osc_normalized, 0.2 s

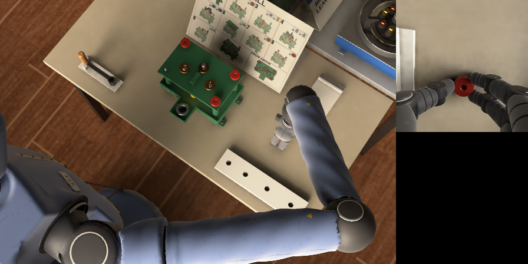R 711 -398 781, 0 0 -100, -100 -6 0, 21, tips 0 -23 176, 15 22 177, -15 21 177. Base. Camera 196 -504 2509, 19 20 -96, 59 -81 -5

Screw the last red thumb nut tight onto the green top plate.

[0.000, 0.000, 0.000, 0.000, 0.000, 0.000, 0.93, 0.000, 0.016, -0.007, 0.000, -0.012, -0.005, 0.000, -0.011, -0.005, 0.000, 0.000, 0.000]
